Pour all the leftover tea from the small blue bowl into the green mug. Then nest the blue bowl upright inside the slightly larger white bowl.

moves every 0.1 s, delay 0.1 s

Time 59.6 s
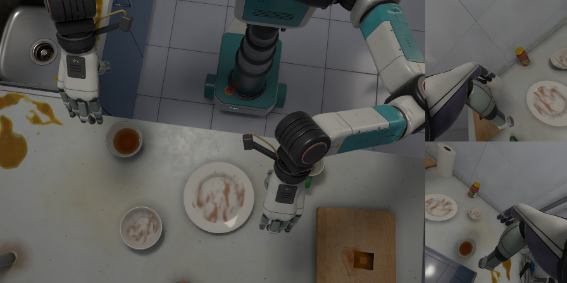C581 R440685304500600500487500401093t515490622i521603619m504605623r487605619l472601598e411688384 L529698249500600500513500599093t515510622i521397619m504395623r487394619l472398598e605682298

hold
Rt500498500i500502499
Rt500491498i500510495m500506497r500503499
Rt499483493i500517490m500511493r500507496l499506496
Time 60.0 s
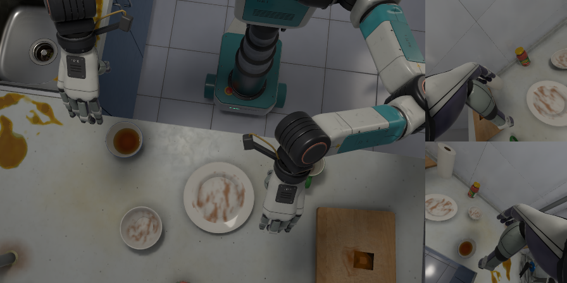C581 R440685304500600500487500401093t515489622i521605619m504605623r487606619l472601598e411688384 L529698249500600500513500599093t515510622i521397619m504395623r487394619l472398598e605682298

Rt500478487i500521485m500518488r500519488l498513490
Rt500482485i500517485m500517486r500520485l497519482
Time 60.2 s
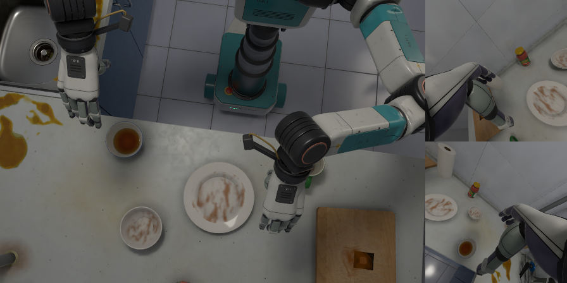C581 R440685304500600500487500401093t514477618i521617612m504613618r487611617l471605596e411688384 L529698249500600500513500599093t515510622i521397619m504395623r487394619l472398598e605682298

Ri500510489r500516487l497516482
Rm500509492r500507493
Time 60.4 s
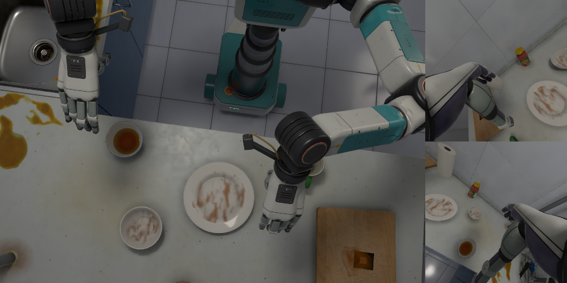C581 R440685304500600500487500401093t515465608i521628602m504625609r487625606l469618585e411688384 L529698249500600500513500599093t515510622i521397619m504395623r487394619l472398598e605682298

Rr500505495
Ri499500500m500502499r500501499l501499501
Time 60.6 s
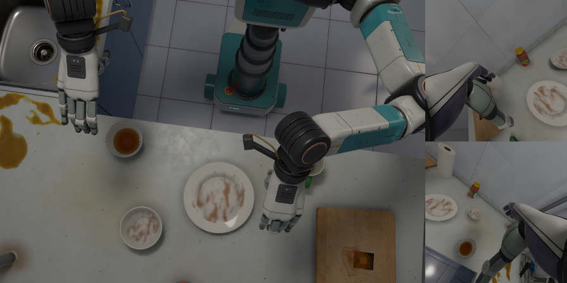C581 R440685304500600500487500401093t515463605i521630599m504630605r487630602l468624577e411688384 L529698249500600500513500599093t515510622i521397619m504395623r487394619l472398598e605682298

R500502500t500503502i500496504m500495504r500496503l502496505 L503499501
R499506499t500505503i500495505l502497504 L506499502
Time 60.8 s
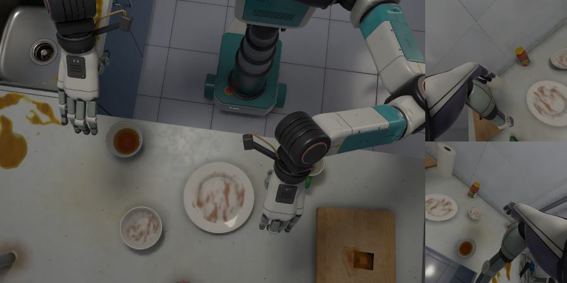C581 R440685304500600500487500401093t515463605i521630599m504631604r487631601l468623578e411688384 L529698249500600500513500599093t515510622i521397619m504395623r487394619l472398598e605682298

R498513498t500505503 L513499504
R497522497t500504503i500498501m500499501l500499501 L520499506
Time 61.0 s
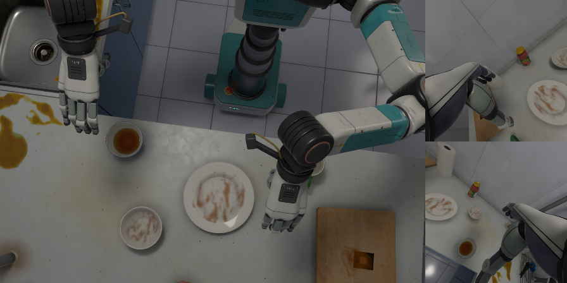C581 R440687304500600500487500401093t514467607i521626603m504626607r487627604l469621581e410689384 L531698250500600500513500599093t515510622i521397619m504395623r487394619l472398598e606682298

R496531495500501500500t501511507i500494503m500496502 L530499508
R495539494t501500500i500499501m500500501 L537498510
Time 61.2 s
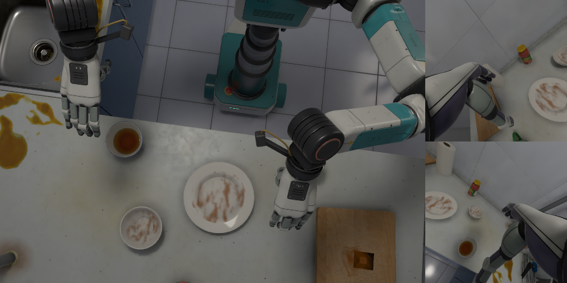C581 R439693303500600500487500401093t514469609i521625604m504626608r487626604l469620582e410691386 L536698251500600500513500599093t515510622i521397619m504395623r487394619l472398598e610683299

R495544494m500501500 L543498511
R494547494499501500500 L547498513e541504516
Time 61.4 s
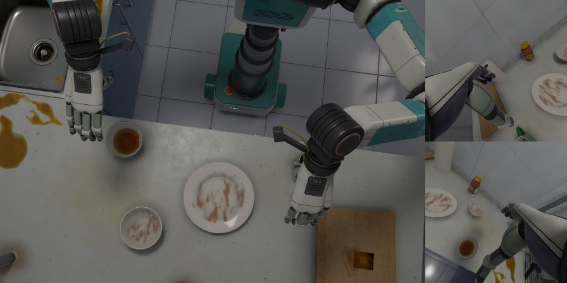C581 R438702301500600500486500401093t515472611i521623605m504625609r487626604l469620582e409694388 L545697253500600500513500599093t515510622i521397619m504395623r487394619l472398598e618684301

R494547494 L548497513
R495547494500501500500t500499499 L548496513
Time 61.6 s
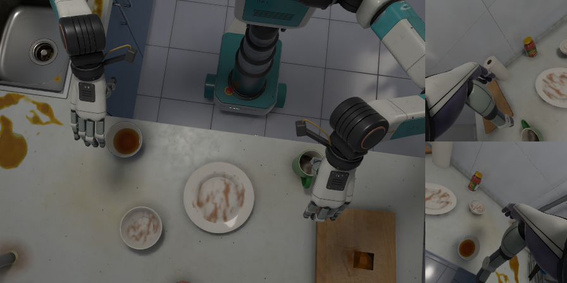C581 R437713300500600500485500401093t515469609i521624605m504626609r487626605l469620582e409698392 L556697256500600500513500599093t515510622i521397619m504395623r487394619l472398598e627685304

R495547494 L548498513
R495548495 L548498513
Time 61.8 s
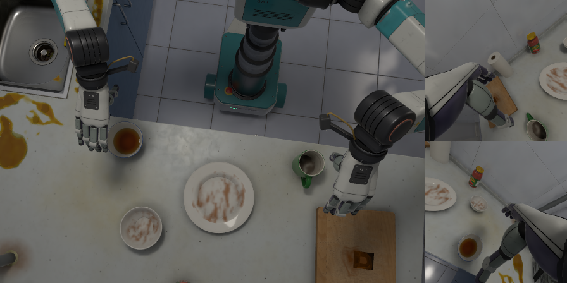C581 R436723298500600500485500401093t515469609i521624605m504626608r487626605l469620582e409701394 L566696259500600500513500599093t515510622i521397619m504395623r487394619l472398598e636687309

R496547496 L548497513
R496547496 L548497513e532505528
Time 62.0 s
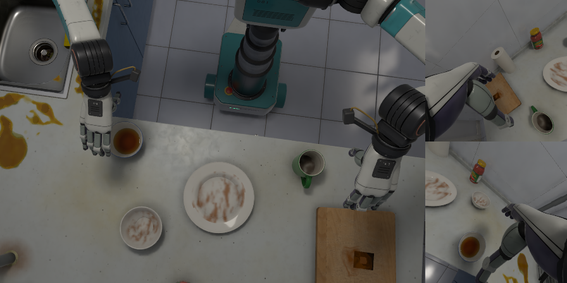C581 R435734297500600500485500401093t515469609i521624605m504626608r487626605l469620582e408703396 L577696261500600500513500599093t515510622i521397619m504395623r487394619l472398598e644689314

R497547496 L546498512e531505530
R497546497 L544498511
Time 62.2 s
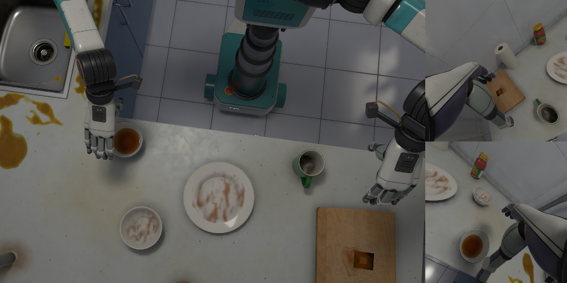C581 R434745296500600500485500401093t515469609i521624605m504626608r487626605l469620582e408704397 L587696264500600500513500599093t515510622i521397619m504395623r487394619l472398598e652690320

R498541498499501500500 L538498510
R499534499 L531498508
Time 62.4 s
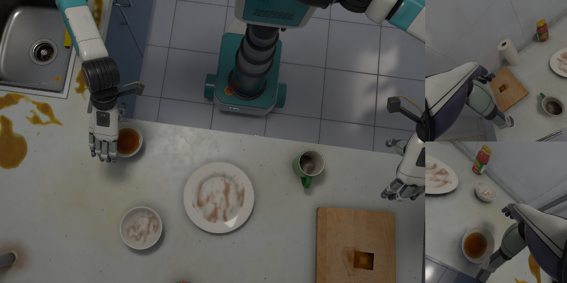C581 R433755295500600500484500401093t515469609i521624605m504626608r487626605l469620582e409705398 L597695266500600500513500599093t515510622i521397619m504395623r487394619l472398598e658692326

R499524500 L522499506
R499515500 L514499504
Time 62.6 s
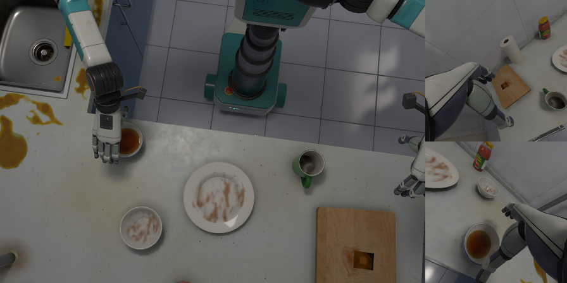C581 R433761295500600500484500401093t515469609i521624605m504626608r487626605l469620582e409705397 L603695268500600500513500599093t515510622i521397619m504395623r487394619l472398598e662693331

R500508500 L507499502
hold
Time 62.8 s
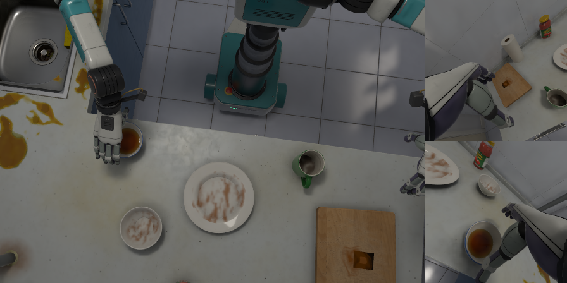C581 R433764295500600500484500401093t515469609i521624605m504626608r487626605l469620582e408706397 L605695268500600500513500599093t515510622i521397619m504395623r487394619l472398598e663694333

hold
hold
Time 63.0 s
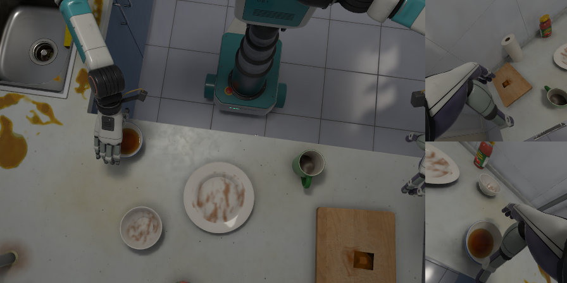C581 R433765295500600500484500401093t515469609i521624605m504626608r487626605l469620582e408706397 L606695268500600500513500599093t515510622i521397619m504395623r487394619l472398598e663694334

hold
hold
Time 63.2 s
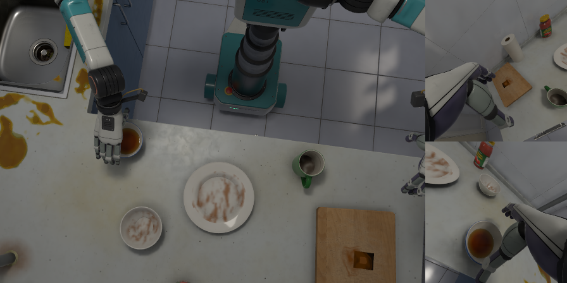C581 R433765295500600500484500401093t515469609i521624605m504626608r487626605l469620582e408706397 L606695268500600500513500599093t515510622i521397619m504395623r487394619l472398598e663694334

hold
R500498501
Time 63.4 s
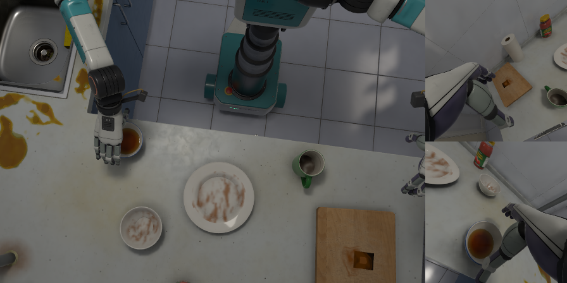C581 R433765295500600500484500401093t515469609i521624605m504626608r487626605l469620582e408706397 L606695268500600500513500599093t515510622i521397619m504395623r487394619l472398598e663694334

L500500501
L499500500
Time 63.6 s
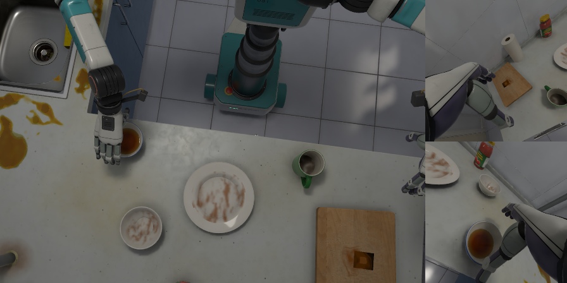C581 R433764295500600500484500401093t515469609i521624605m504626608r487626605l469620582e408706397 L606695269500600500513500599093t515510622i521397619m504395623r487394619l472398598e663694334

hold
R500501500t500502502i500498502m500498502r500499501l500502498
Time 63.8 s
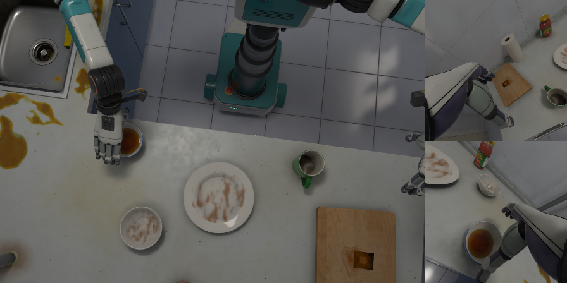C581 R433764295500600500484500401093t515469609i521624605m504626608r487626605l469620582e409706397 L605695268500600500513500599093t515510622i521397619m504395623r487394619l472398598e663694334

R501505500501500500500t500503504r500496504l500500501
R501510500t500508505i500496502m500497501r500496504l501496505
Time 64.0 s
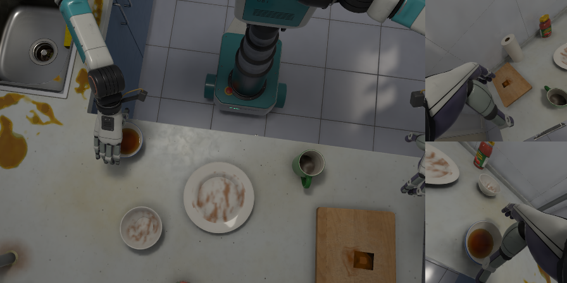C581 R433765295500600500484500401093t515470610i521623606m504625609r487626605l469621581e409706397 L605695268500600500513500599093t515510622i521397619m504395623r487394619l472398598e663694334

R501517500t500500499i500498501m500498501r500500501l500500499
R501522500t500500501i500498502m500498502r500499501l501499501
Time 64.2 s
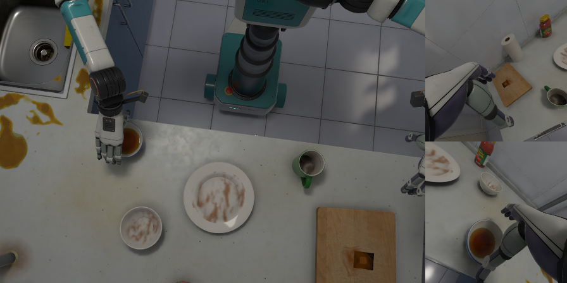C581 R433767295500600500484500401093t515474613i521621607m504623610r487623608l470618584e408706396 L605695268500600500513500599093t515510622i521397619m504395623r487394619l472398598e663694334

R500522500t500509505i500496502m500498501l501498502
R500518500t500500501i500501500m500500501l500501499
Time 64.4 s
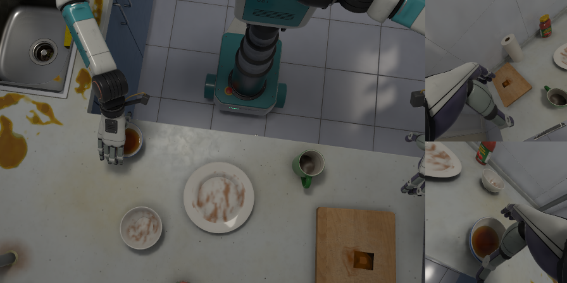C581 R433773295500600501484501401093t515473613i521620608m504622611r487623608l470619583e408707395 L605695268500600500513500599093t515510622i521397619m504395623r487394619l472398598e663694334

R501512501t500503502i500499501m500499501l500500501
R501507501t501510505i500495503m500496502l500499502
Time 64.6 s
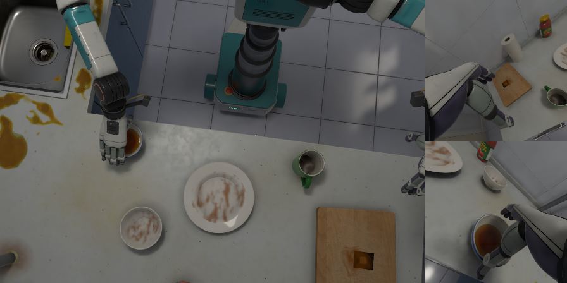C581 R433776295500600501484501401093t515476615i521620608m504622612r487622609l470619584e408707394 L606695268500600500513500599093t515510622i521397619m504395623r487394619l472398598e663694334

R500503500t500497499i501500500m500499500
Rt500494497i500502499m500501500l501498502
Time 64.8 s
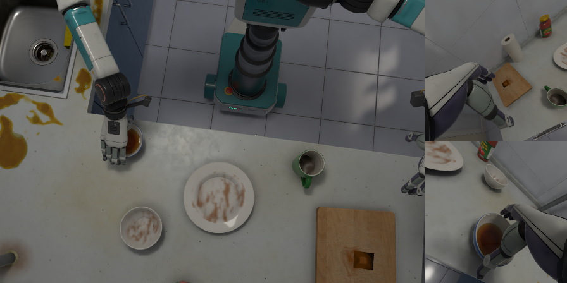C581 R433778295500600501484501401093t515479617i521616610m504620613r487622609l470617585e408707394 L606695269500600500513500599093t515510622i521397619m504395623r487394619l472398598e663694334

Rt500491495
Rt500496498
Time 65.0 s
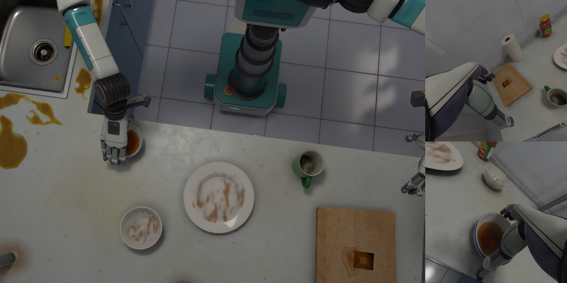C581 R433778295500600501484501401093t515474614i521619609m504621612r487622609l471616586e408707393 L606695268500600500513500599093t515510622i521397619m504395623r487394619l472398598e663694334

Rt500501501i500498501m500498501r500497502l500499501
Rt500507503i500495504m500494504r500494504l501497503
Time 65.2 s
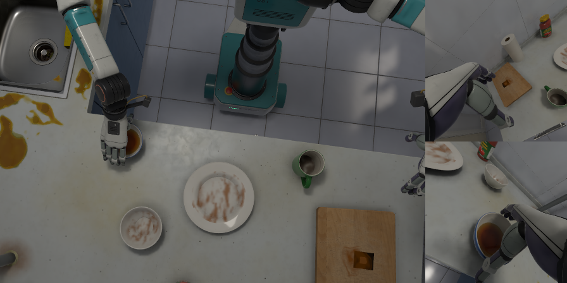C581 R433778295500600500484500401093t515472613i521620609m504622612r487622609l471616587e408707393 L606695269500600500513500599093t515510622i521397619m504395623r487394619l472398598e663694334

Rr500494504
Ri500496503m500495503r500495504l500497503
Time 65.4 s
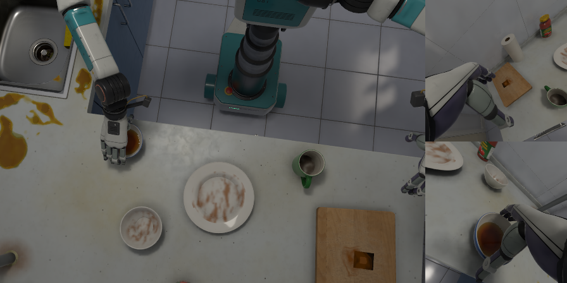C581 R433778295500600500484500401093t515475615i521616611m504618615r488618611l471614588e408707393 L606695268500600500513500599093t515510622i521397619m504395623r487394619l472398598e663694334

Rt500501501i500494504m500495504r500495503l500496503
Rt500496498i500494503m500496503r500495503l500496504
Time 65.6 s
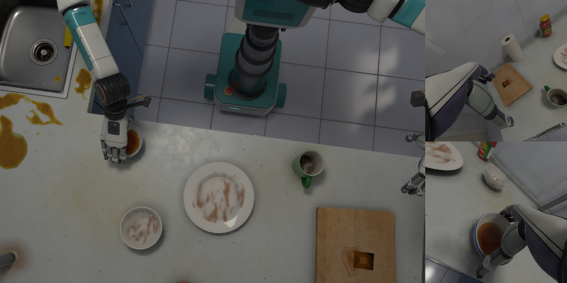C581 R433778295500600500484500401093t516479617i521614613m504615617r488615614l471612590e408707393 L606695269500600500513500599093t515510622i521397619m504395623r487394619l472398598e663694334

Rt500493496i500499500m500496503r500494503l500495504
Rt500495497i500501499m500494503l500495504
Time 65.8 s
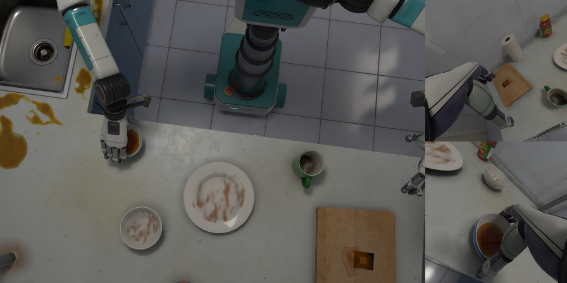C581 R433778295500600500484500401093t515476615i521612614m504612619r488612616l471610593e408707393 L606695268500600500513500599093t515510622i521397619m504395623r487394619l472398598e663694334

Rr500496502l500495503
Rt500504502i500498501m500499500r500497502l500496503
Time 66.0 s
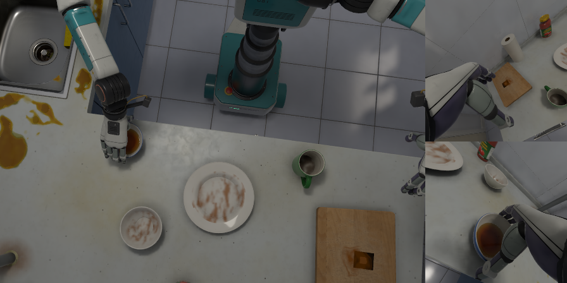C581 R433778295500600500484500401093t515476615i521613613m504610620r488609617l471606595e408707393 L606695268500600500513500599093t515510622i521397619m504395623r487394619l472398598e663694334

Rt500510505i500494503m500497500
Rt500517506i500490504m500495500
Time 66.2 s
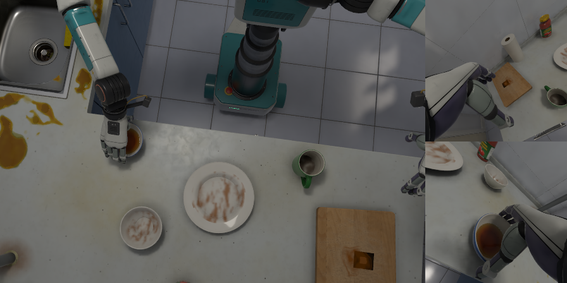C581 R433778295500600500484500401093t515478616i521612614m504610620r488608618l471604597e408707393 L606695268500600500513500599093t515510622i521397619m504395623r487394619l472398598e663694334

Rt500519506i500490504m500494501r500496501
Rt501516504i500490503m500493502r500495502
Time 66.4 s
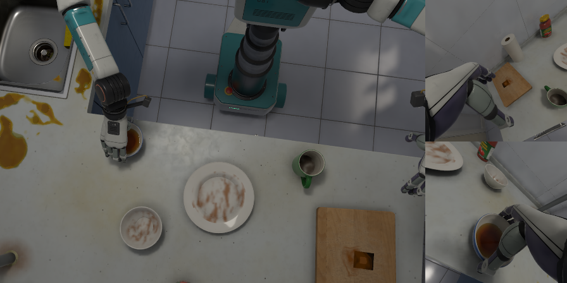C581 R433778295500600500484500401093t515484619i521609615m504608620r488608618l471603597e408707393 L606695268500600500513500599093t515510622i521397619m504395623r487394619l472398598e663694334

Rt501518503i500487504m500491503l500497502
Rt501519503i500486505m500490503r500497501l500496502
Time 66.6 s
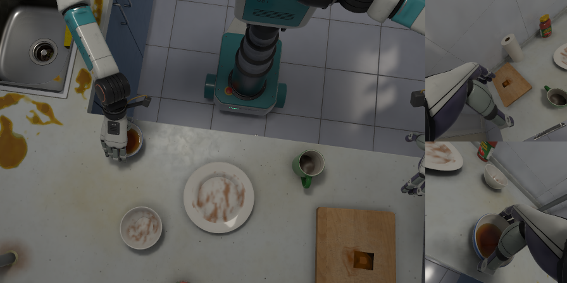C581 R433778295500600500484500401093t515485620i521609616m504608621r487607619l471603598e408707394 L606695269500600500513500599093t515510622i521397619m504395623r487394619l472398598e663694334

Rt499519503r501496501
hold
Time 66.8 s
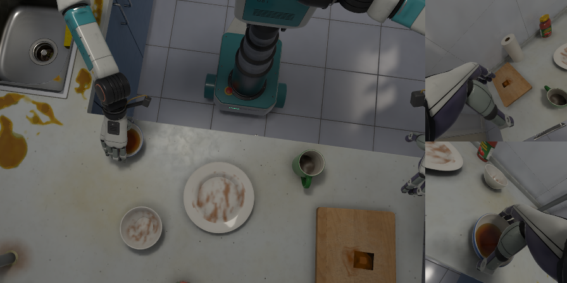C581 R433777295500600500484500401093t517487620i521609616m504608621r487607619l471600599e408707394 L606695269500600500513500599093t515510622i521397619m504395623r487394619l472398598e663694334

hold
R501498500
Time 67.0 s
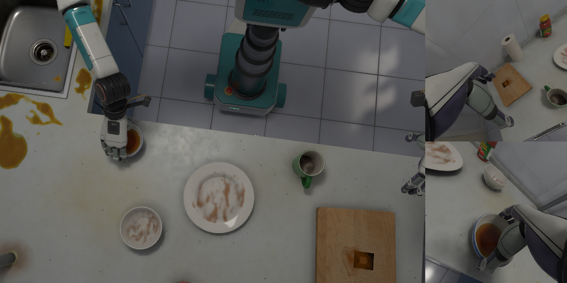C581 R433777295500600500484500401093t517487620i521609616m504608621r487606619l471599600e408707394 L606695269500600500513500599093t515510622i521397619m504395623r487394619l472398598e663694334

R502494499t496516502i500484504m500489502r501497501
R505488497
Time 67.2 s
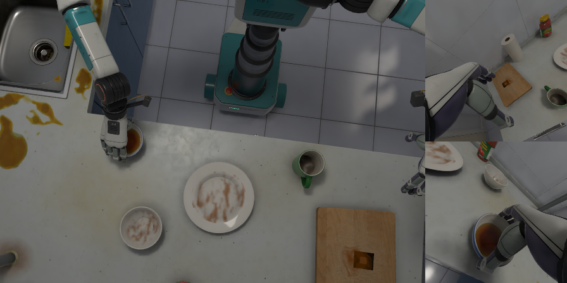C581 R433777295500600500484500401093t517488620i521610616m504608621r487607619l471599600e408707394 L606695268500600500513500599093t515510622i521397619m504395623r487394619l472398598e663694334

R509481494
R516477490500498500500
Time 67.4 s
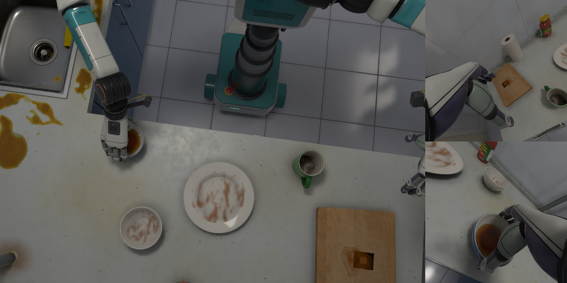C581 R435774294500600501484501401093t517487620i521609616m504608621r488607618l471599600e408707393 L605695268500600500513500599093t515510622i521397619m504395623r487394619l472398598e663694334

R523477485500497500500
R531479481500494500500
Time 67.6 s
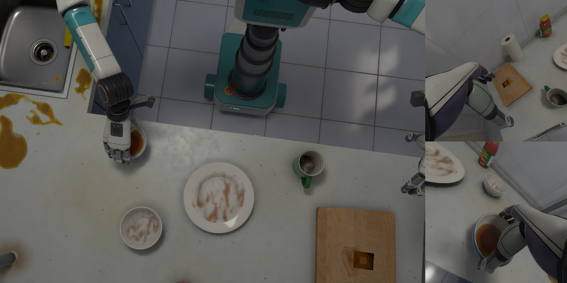C581 R439769292500600501486501401093t516487620i521609616m504608621r488607618l471599600e408707391 L605695269500600500513500599093t515510622i521397619m504395623r487394619l472398598e663694334

R536480478500492500500
R539482476500490500500t495516502i500485505m501488503r501496501
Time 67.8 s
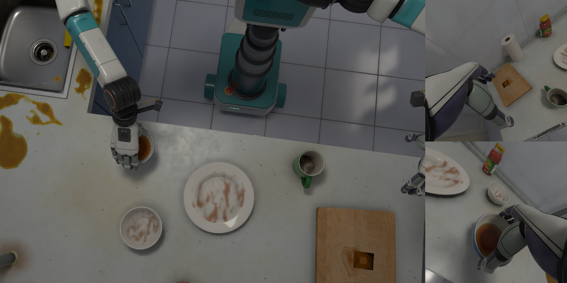C581 R446765287500600501491501400093t516487620i521609616m504608621r488607618l471599600e409706386 L605695268500600500513500599093t515510622i521397619m504395623r487394619l472398598e663694334

R541484476500488500500
R542486476499487500500e509493463
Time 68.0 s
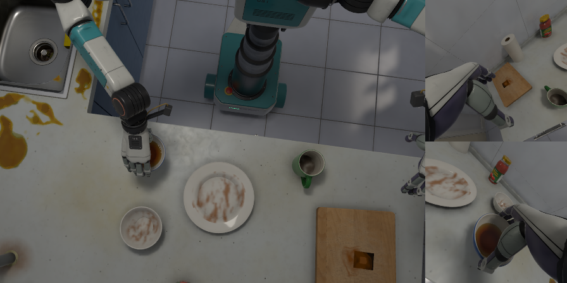C581 R455762282500600501499501400093t516487620i522609616m504609622r488607618l471599600e410706377 L605695268500600500513500599093t515510622i521397619m504395623r487394619l472398598e663694334

R543487477499487500500
R544488478500486500500
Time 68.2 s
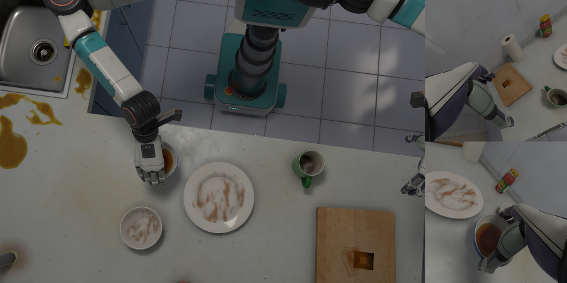C581 R464759276500600500509500400093t515487620i522609616m505609622r488607618l471599600e412704369 L605695268500600500513500599093t515510622i521397619m504395623r487394619l472398598e663694333

R545489480500486500500
R545490480499486499500
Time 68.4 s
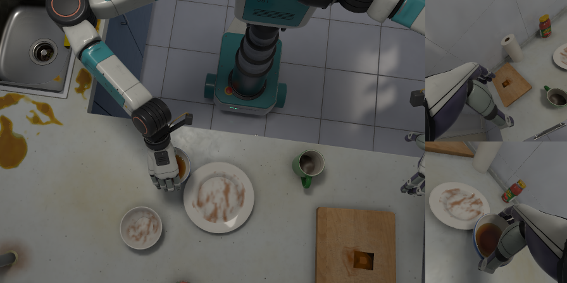C581 R473757272500600501519501402093t515487620i522609616m505609622r488607618l471599600e415703361 L605695269500600500513500599093t515510622i521397619m504395623r487394619l472398598e663694334

R546491480499485499500e520493465
R547492482500485500500t497515502i499484505
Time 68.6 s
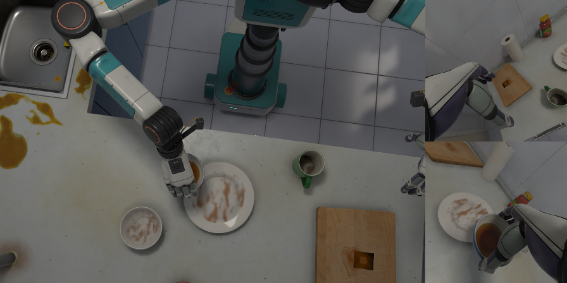C581 R484755267500600501530500405093t515487620i522609616m505609622r488607618l471599600e419703353 L606695268500600500513500599093t515510622i521397619m504395623r487394619l472398598e663694334

R547491484500485500500
R548493486499484500500
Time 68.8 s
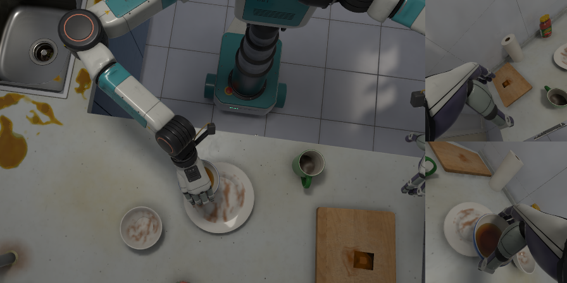C581 R494754263500600501541501409093t515487620i522609616m505609622r488607618l471599600e424701344 L606695268500600500513500599093t515510622i521397619m504395623r487394619l472398598e663694334

R547493488499484500500
R548493490500485500500e529498471
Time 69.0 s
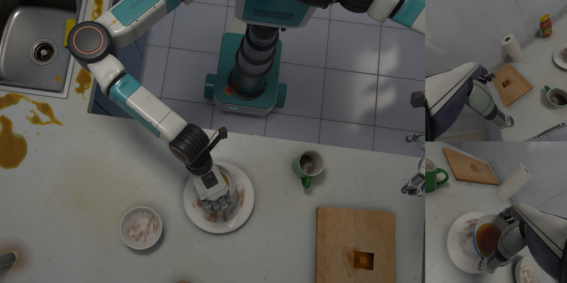C581 R505752259500600501552501415093t515487620i522609616m505609622r488607618l471599600e429701337 L606695268500600500513500599093t515510622i521397619m504395623r487394619l472398598e663694334

R549494491500485499500e531497472
R549495492499484499500t498515502m499488502e532498474
